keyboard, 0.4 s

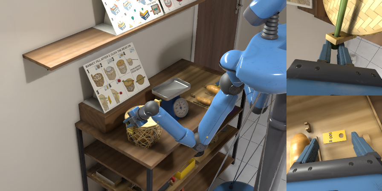R 550 1284 2242, -49 71 51, 72 0 70, 86. L -81 1146 1562, -54 71 45, 55 70 -45, 20. Base. Camera 2140, 0 53 85, 100 0 0

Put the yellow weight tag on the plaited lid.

R> a20 f28 w19 e1 x3 L> x10
